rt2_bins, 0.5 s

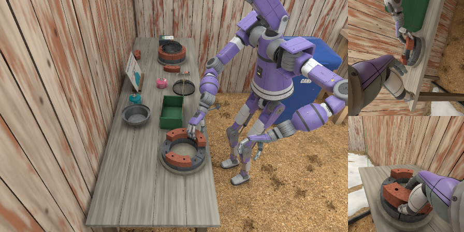R 545 209 104, 7 42 -90, 94 28 20, 40, tips 15 17 124, 22 73 125, 4 72 125, -12 75 121. L 380 450 152, 52 33 -79, -68 72 -15, 62, tips 15 -9 125, 21 -85 126, 4 -85 126, -12 -86 122. Base. Camera 1000 1052 1109, -26 -70 -67, -94 34 1

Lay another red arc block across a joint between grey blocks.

0 128 128 117 126 129 128 186 128 128 128 128 128 128 128 128 128 128 128 128 128 128 128 128 128 128 91 128 128 128 128 128 128 128 128 128 128 128 128 128 128 128
